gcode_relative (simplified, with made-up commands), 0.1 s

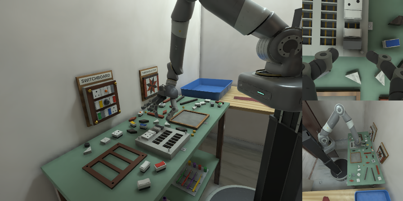R 494 -193 920, 33 34 -88, 77 -63 5, 52, tips 0 -39 176, 30 125 157, 0 36 178, -30 125 157. Base. Camera 532 602 1291, 2 -94 -33, -100 0 -8

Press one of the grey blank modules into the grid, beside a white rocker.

G91 G1 X1.0 Y0.6 Z-2.0 A0.0 B0.0 C0.0 S52.4
